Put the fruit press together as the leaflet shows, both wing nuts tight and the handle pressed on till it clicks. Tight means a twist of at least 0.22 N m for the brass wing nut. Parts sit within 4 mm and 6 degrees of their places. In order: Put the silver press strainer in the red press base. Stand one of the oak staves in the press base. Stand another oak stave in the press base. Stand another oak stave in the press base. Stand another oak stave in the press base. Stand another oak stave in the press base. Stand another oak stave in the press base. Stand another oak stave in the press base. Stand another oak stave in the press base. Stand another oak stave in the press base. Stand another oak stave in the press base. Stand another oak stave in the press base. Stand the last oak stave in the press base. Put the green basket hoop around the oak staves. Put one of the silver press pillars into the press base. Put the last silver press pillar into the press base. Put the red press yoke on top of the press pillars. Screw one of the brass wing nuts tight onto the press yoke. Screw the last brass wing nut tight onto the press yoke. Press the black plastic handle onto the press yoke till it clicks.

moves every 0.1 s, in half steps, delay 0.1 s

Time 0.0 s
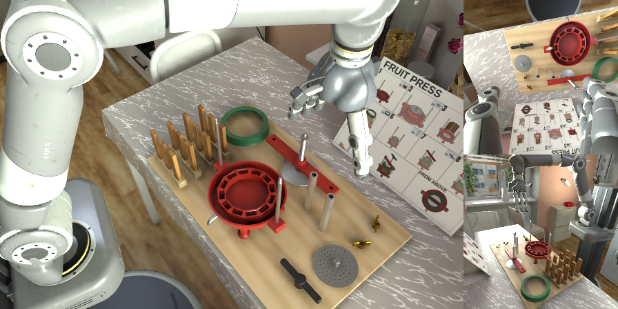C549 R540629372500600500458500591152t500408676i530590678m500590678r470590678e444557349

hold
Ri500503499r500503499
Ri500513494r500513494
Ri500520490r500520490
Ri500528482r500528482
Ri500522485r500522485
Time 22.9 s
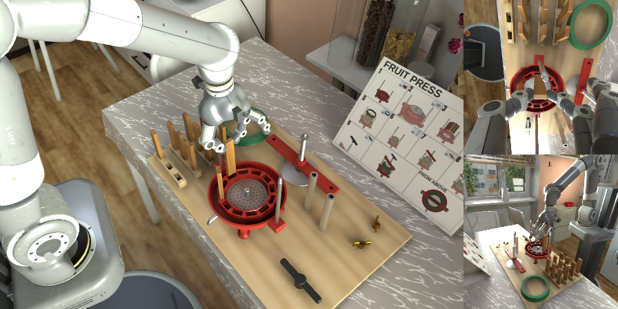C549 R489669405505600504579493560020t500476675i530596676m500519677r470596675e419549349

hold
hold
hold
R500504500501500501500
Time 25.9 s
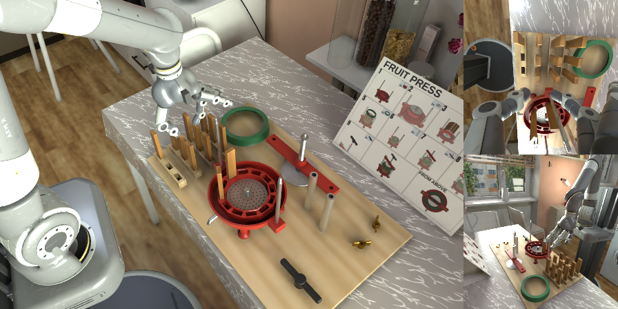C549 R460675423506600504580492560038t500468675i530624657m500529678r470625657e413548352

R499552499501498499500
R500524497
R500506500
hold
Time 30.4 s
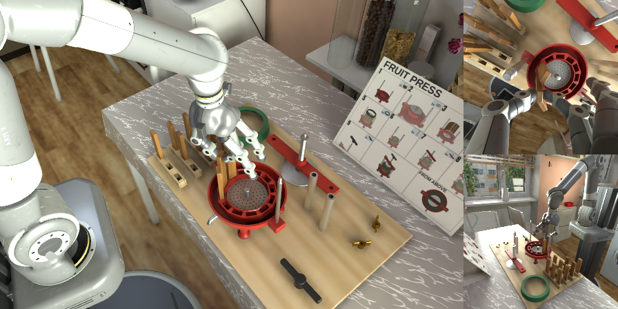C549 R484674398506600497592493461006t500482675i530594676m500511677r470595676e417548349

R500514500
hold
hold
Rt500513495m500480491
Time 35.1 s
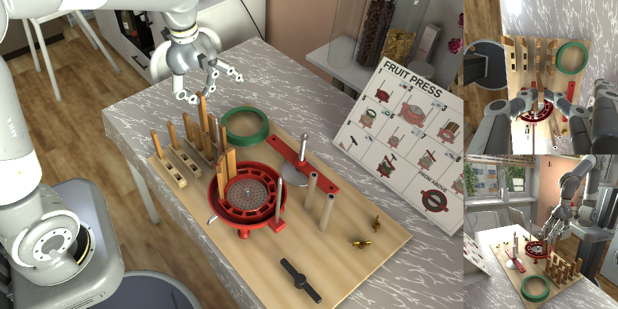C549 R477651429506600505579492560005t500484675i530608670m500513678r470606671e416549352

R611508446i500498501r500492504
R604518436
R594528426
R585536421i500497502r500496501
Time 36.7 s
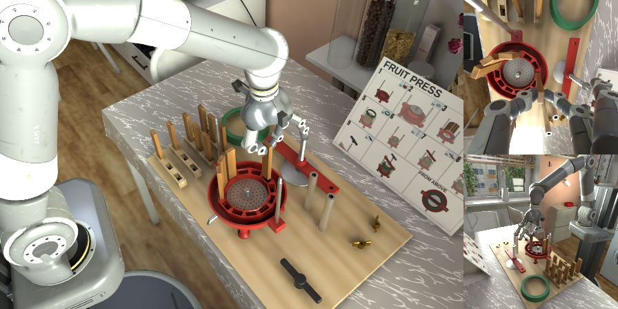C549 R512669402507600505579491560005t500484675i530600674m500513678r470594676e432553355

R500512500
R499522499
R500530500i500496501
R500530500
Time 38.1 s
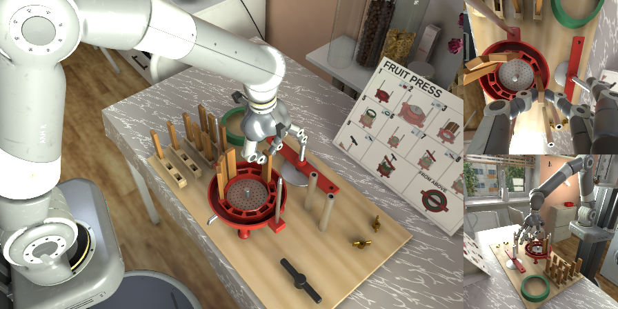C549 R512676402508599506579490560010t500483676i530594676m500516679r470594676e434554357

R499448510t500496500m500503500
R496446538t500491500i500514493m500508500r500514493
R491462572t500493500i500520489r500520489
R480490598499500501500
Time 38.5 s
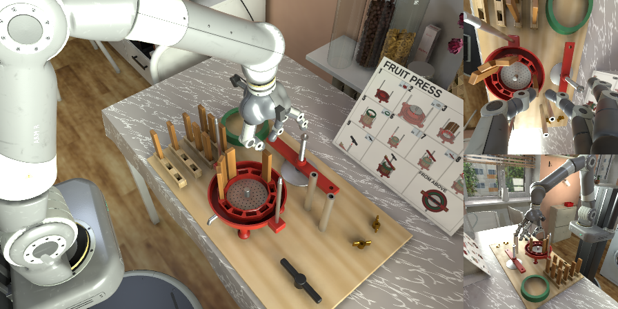C549 R511666411508599506579490560022t500476676i530605671m500522678r470605671e432553357

R465512608i500518488m500502500r500517488
R442530597i500511492
R422540578500500500500i500509493r500509493
R403544548i500504496r500505496
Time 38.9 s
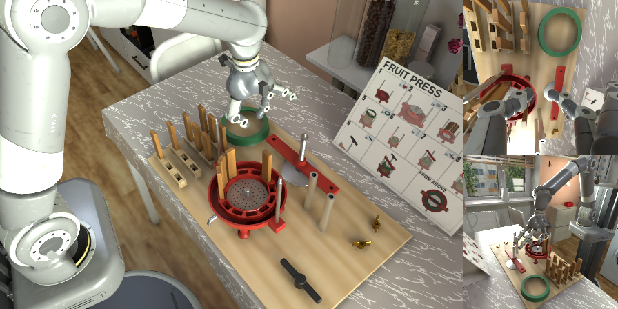C549 R499671432507600505579491560026t500474676i530621660m500524678r470621660e432556366

R393544521
R395538502501500501500
R405530489i500501499r500501499
R429522484
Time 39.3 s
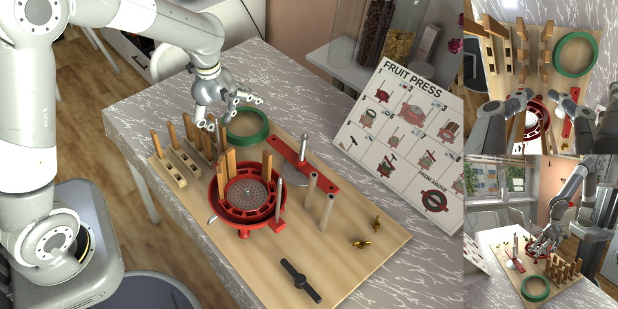C549 R477680434507600505579491560026t500474676i530624657m500524678r470624658e424554365

R455512487
R480506492
R494502497
hold
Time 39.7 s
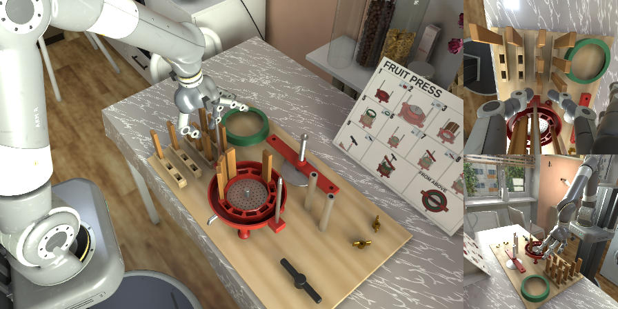C549 R470682432507600506579491560026t500474676i530624657m500524678r470624657e422552363

hold
hold
R500516500t500504500m500495499
R500532500t500505500m500494499
R501534501m500494500
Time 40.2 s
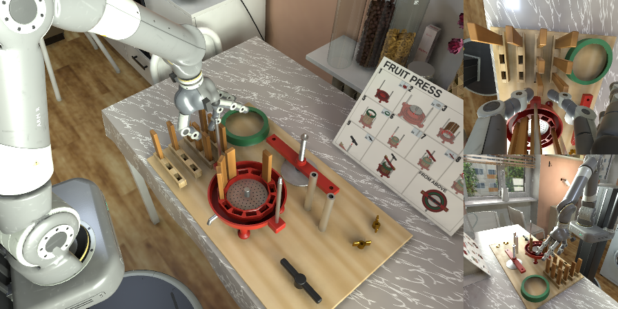C549 R470685432507600505579491560021t500476676i530624657m500521678r470624657e423553365

R501526499t500505500m500495500
R501512499t500505500m500496500
Rm500495500
Rt500504500m500495500
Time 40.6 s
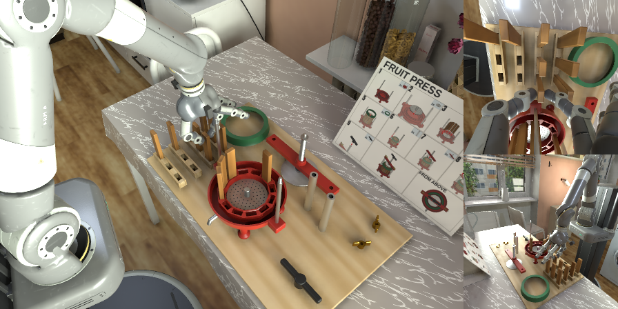C549 R471689432507600505579491560011t500482676i530624657m500515678r470624657e425554367

R500496500t500502500m500499500
R500474500t500506498i500498502m500490496r500498502
R500444500t500513494i500494505m500480490r500494505
R503414500499498499500t500518491i500493506m500472485r500493506
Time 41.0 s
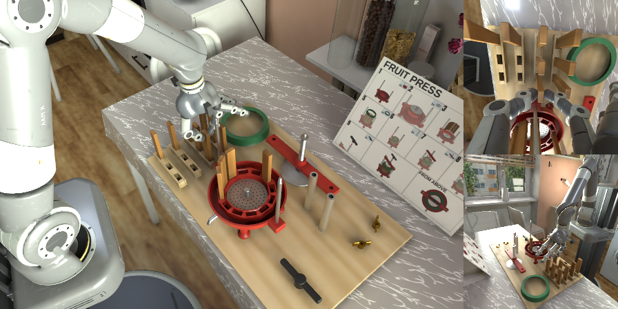C549 R471683432507600506579491560007t500483676i530622659m500513678r470623659e422553364

R510396501499496499500i500492506m500474486r500492506
R524390501499494501500t500518492i500492506m500473486r500492506
R540396499499490501500i500492506r500492506
R562414493499480501500i500492505r500492505
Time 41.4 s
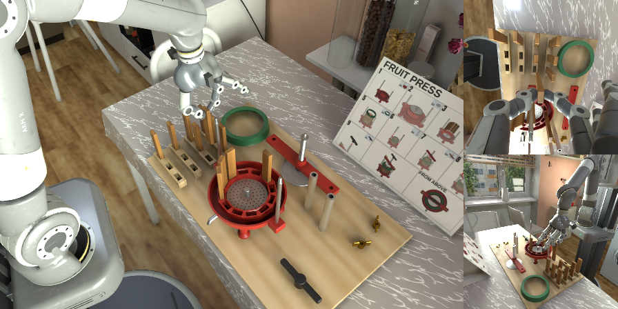C549 R476659432507600506576491564005t500484675i530613666m500513677r470613666e417550356

R583436483499472501500i500492505r500492505
R596470465500468500500i500492505r500492505
R595502445500464500500i500492505r500492505
R581526428500464500500i500492505r500492505
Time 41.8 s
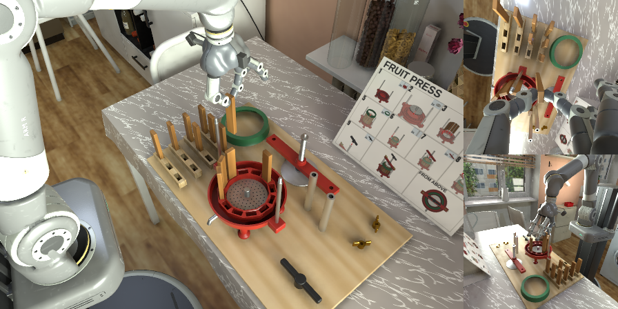C549 R495652424505600507558491581005t500484675i530604672m500513677r470604672e423551356

R564542420500466500500i500492504r500492504
R540556427500474500500
R525560443501482499500
R511552469500490497500i500498501r500498501
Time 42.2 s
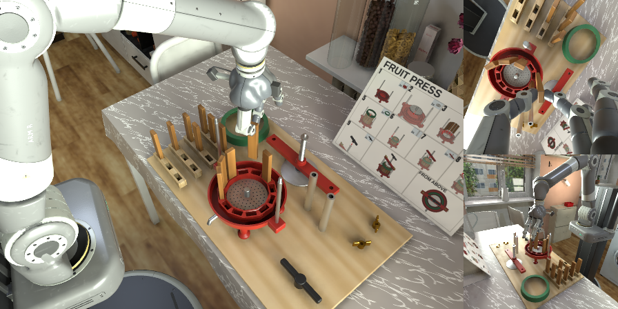C549 R505663409503600509540491591005t500484675i530596676m500513677r470596676e428552354

R503540489
R499520499
hold
hold
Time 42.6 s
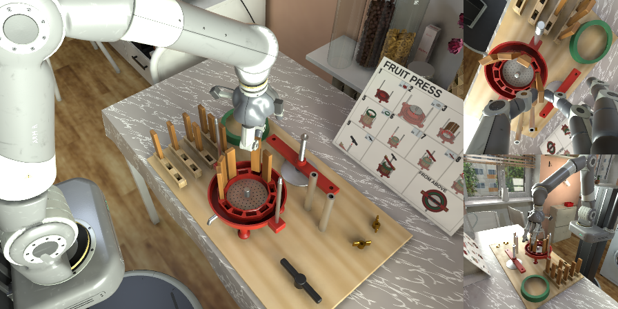C549 R505669407504600508538491592005t500484675i530595676m500513677r470595676e430552355

R500500500
hold
hold
hold
R501506499
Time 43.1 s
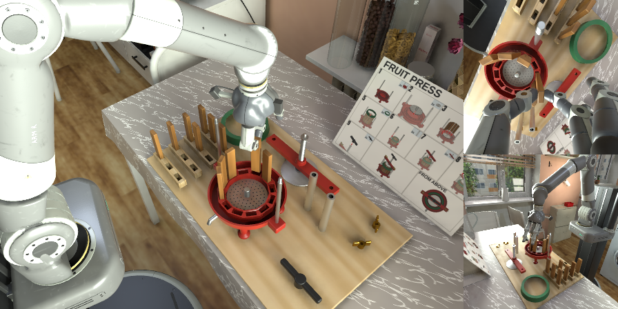C549 R505669407504600508539491592005t500484675i530595676m500513677r470595676e430552355

R501512499500500503500
R501522499
R500530500
R500532500
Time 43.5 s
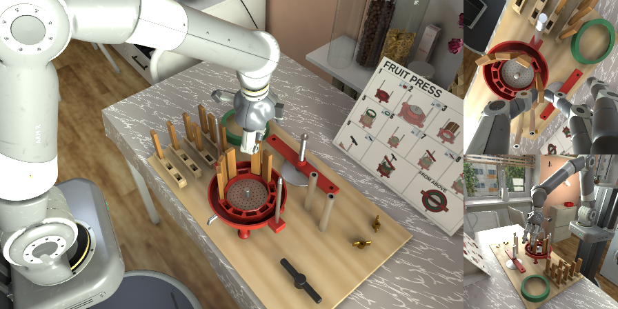C549 R506673407502600508539491592005t500484675i530595676m500513677r470595676e433553356

R500526500
R500514500
hold
hold
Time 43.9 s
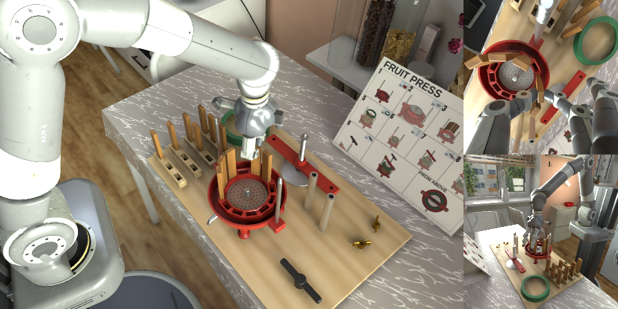C549 R506677407503600508539491592006t500484675i530595676m500513677r470595676e434554357

Rt500513495m500479491
R500500500t500504498m500493497
R500498500t500499500m500501500
R500494500t500498500m500502500
R500470500t500497500m500503500
R500446508500502500500t500496500m500503500
R498446542500508500500t500492500i500515492m500508500r500514492
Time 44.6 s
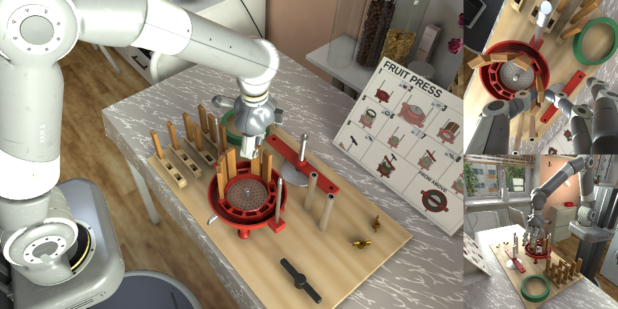C549 R506672408503600508539491592012t500481675i530595676m500516678r470595676e431553355

R491462581500514500500t500494500i500517491m500507500r500517491
R480490606500522500500i500517490r500517490
R464512612500526500500i500514490r500516489
R442530603500530500500i500512491r500512490
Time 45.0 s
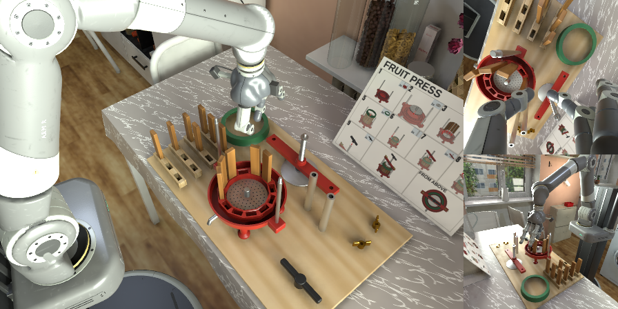C549 R503666426504600508551491586025t500475675i530612667m500523678r470612667e433556364

R422542586499530499500i500511491r500510492
R400544560500530497500r500506495
R389542534501528499500
R390536510503524500500i500503497
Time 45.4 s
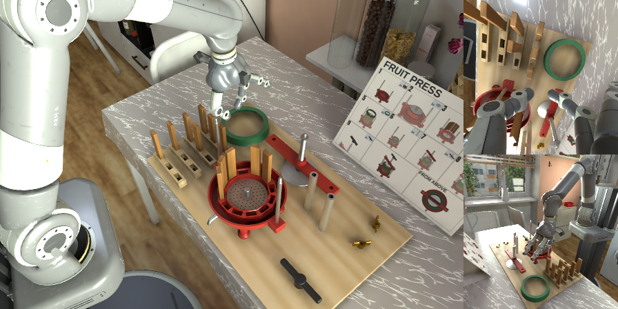C549 R484675443506600506569492572025t500475675i530622659m500523678r470624658e427556371

R401532496501520501500
R425522491500516500500
R450514491500510500500
R474506495
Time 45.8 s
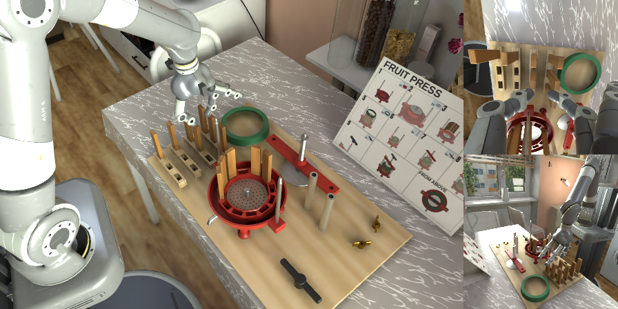C549 R465681443508600505579491561025t500475675i530622659m500523678r470624657e420554369

hold
hold
hold
hold
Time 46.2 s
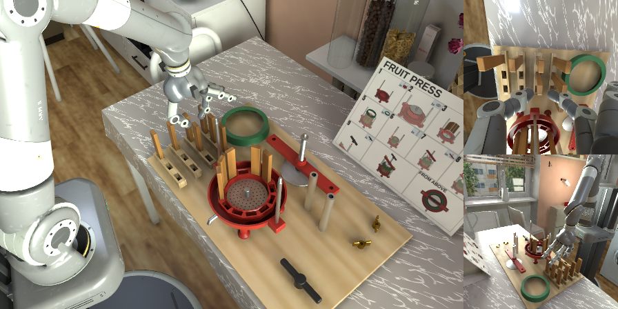C549 R463682442507600505579491560025t500475675i530622659m500523678r470624657e420554369

R501518499t500504500i500502498m500496500
R501534499
R500534500m500496500
R500524500t500503500i500503497m500496500
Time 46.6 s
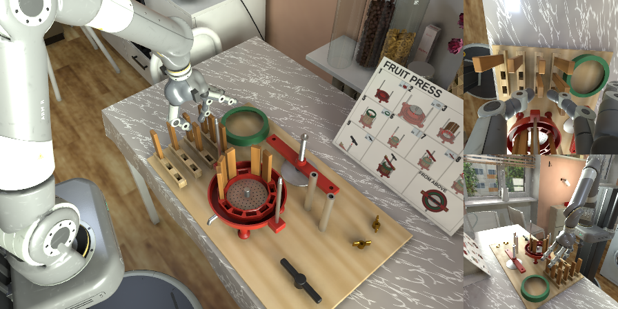C549 R463687442507600505579492560020t500477675i530621660m500520678r470624657e422555372

R500512500500500500500t500503500m500496500
Rt500503501m500496501
Rt500503500m500496500
Rt500504500m500495500
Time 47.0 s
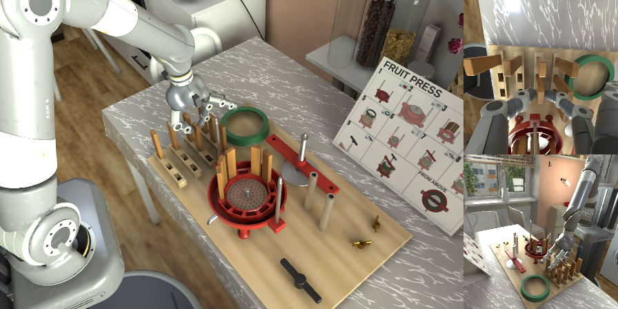C549 R463689442507600505579492560013t500480676i530621660m500516678r470624657e422556373

Rt500505500m500494500
R501496499t500501500m500498499
R501472499t500506498i500502498m500489495r500497502
R501442499t500513494i500498501m500478489r500493506
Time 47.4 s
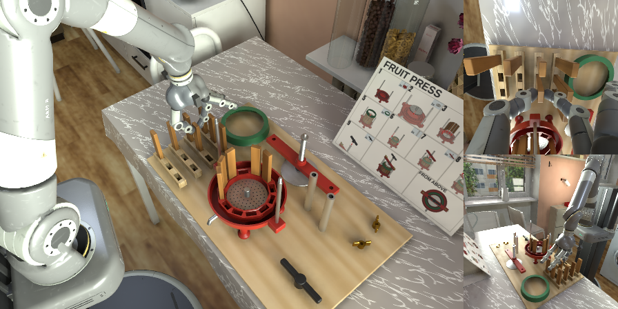C549 R463688442507600505579492560009t500482676i530621660m500514679r470624657e421555371

R504410499500498500500t500518491i500494504m500472485r500493506
R513392498500494500500i500493505m500473486r500492506
R527388495500484500500t500518492i500495503m500473486r500492506
R544396489499474501500i500498501r500492506
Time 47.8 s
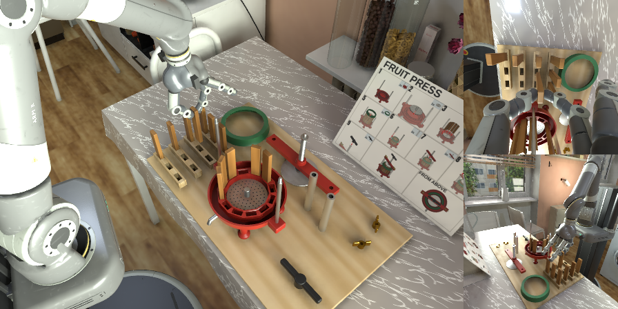C549 R465667442507600506577491563006t500484675i530609669m500513677r470616664e417551361

R569416478499460501500i500501499r500492505
R586440466499448501500i500503498r500492505
R585474449499442501500r500492505
R577500438499440499500r500492505
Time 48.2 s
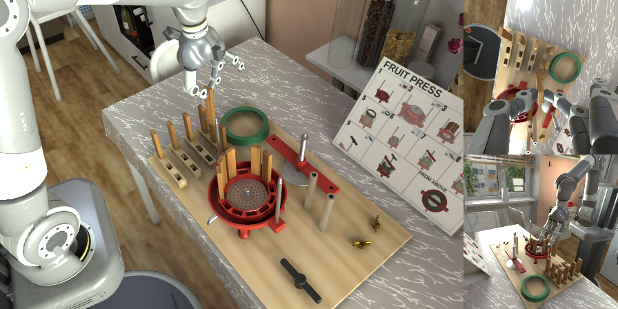C549 R480651436504600508552491585005t500484675i530604673m500513677r470606671e420550357

R567518425500438500500
R558532411500436500500
R545546410500442500500
R527558423499456499500
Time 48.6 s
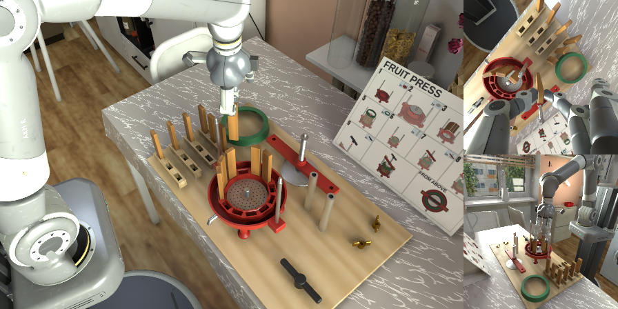C549 R494656418500600509506491599005t500484675i530605672m500513677r470600675e424550353

R513560449500472497500
R505548477500486497500e510504510
R501530493499496499500e507504513
R499514499e503502506
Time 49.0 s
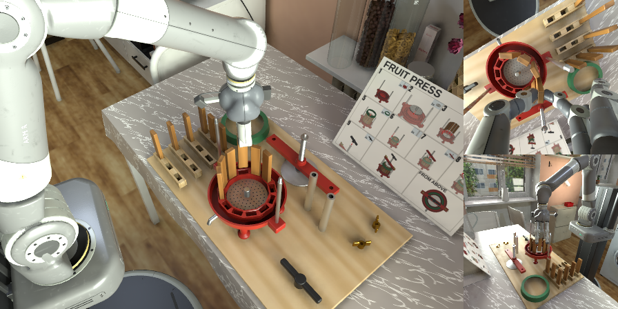C549 R497668409499600509488491599005t500484675i530605672m500513677r470599675e426551354

hold
R501498499500500500500
R500498500
hold
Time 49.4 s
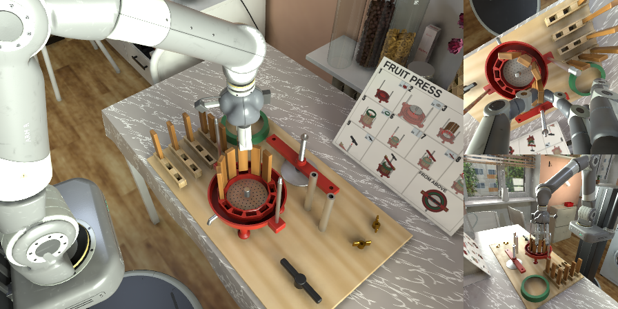C549 R497669409499600509488491599005t500484675i530605672m500513677r470599675e426551354

hold
R500504500
R499512501
R499522501
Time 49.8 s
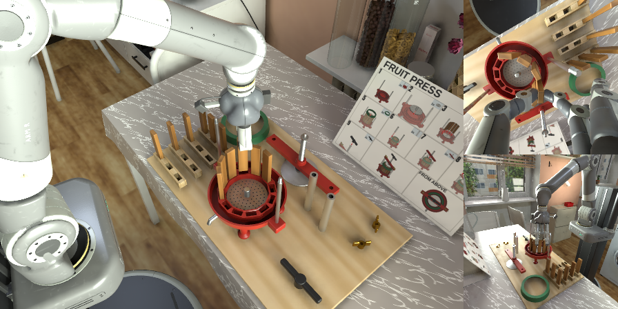C549 R497670409499600509488491599005t500484675i530605672m500513677r470599675e427551355

R500530500
R501532499
R499526499
R500514500
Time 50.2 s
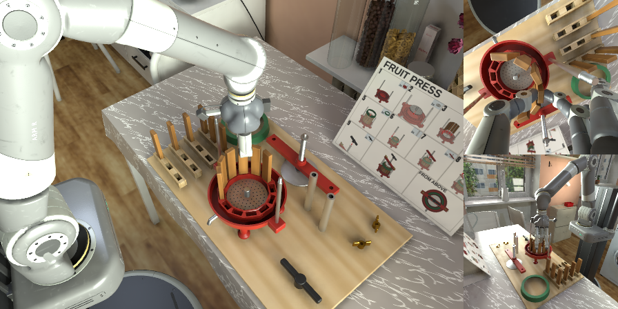C549 R497676409499600508488491599005t500484675i530605672m500513677r470599675e429553357

R500504500
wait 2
R500500500t500509496i500502499m500486494
R500498500t500501500i500501500m500499500
Rt500498500m500501500
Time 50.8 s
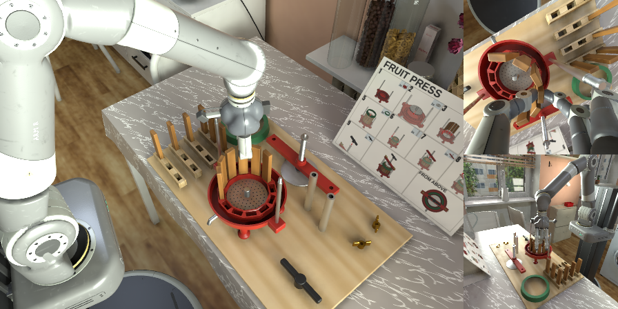C549 R497677409499600509488491599007t500483675i530606672m500514678r470599675e430553357

R500492500t500497500m500502500
R500470500500498500500t500496500m500503500
R499448507t500492500i500506496m500509500r500507496
R489446534500492500500t500486500i500512491m500515500r500514491
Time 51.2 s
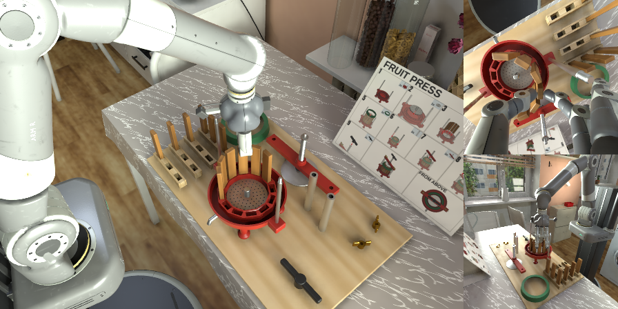C549 R497670409499600509487491599015t500479675i530605672m500518678r470600675e427551355

R477462567500484500500t500489500i500510493r500515491
R463490592499478501500t500492500i500513490r500514490
R449514601497474500500i500511491r500513490
R435530599499472499500i500506495r500510492
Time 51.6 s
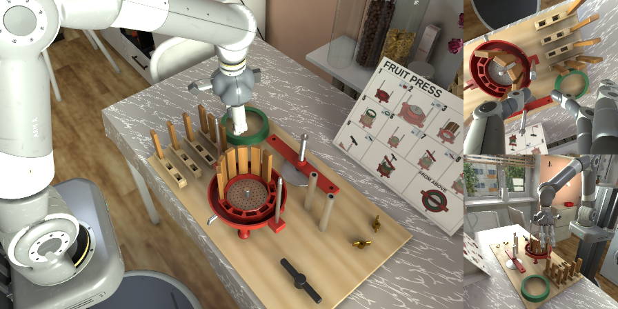C549 R489667427497600507471492596039t500468675i530617663m500530678r470617663e428553361

R424538590500470500500i500505496r500507494
R415540576500472500500i500508493
R410542566501472499500
R409538554501474499500i500505496r500502498
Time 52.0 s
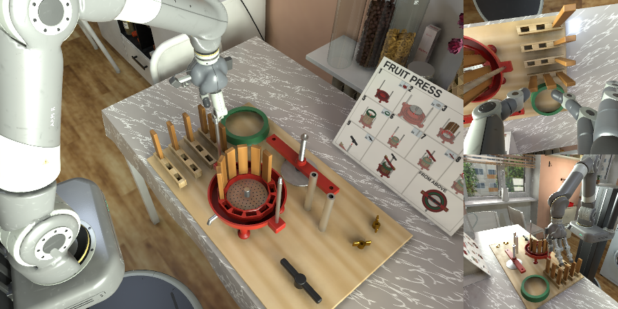C549 R471676446497600506451493587040t500468676i530623659m500531678r470622659e428556370

R414532542501478501500r500503497
R435524526501484501500e485504519
R458516515500490500500
R477506506r500504496
